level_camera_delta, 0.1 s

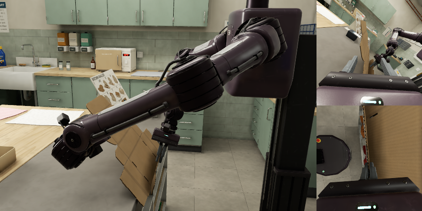R 12 510 1052, -28 93 -23, -96 -25 13, 3. L -177 316 826, 17 14 98, 84 -54 -7, 70. Base. Camera 517, 0 26 97, 100 -2 0

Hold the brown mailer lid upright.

R494505502501501503498 L485508507508499493500 B500500500
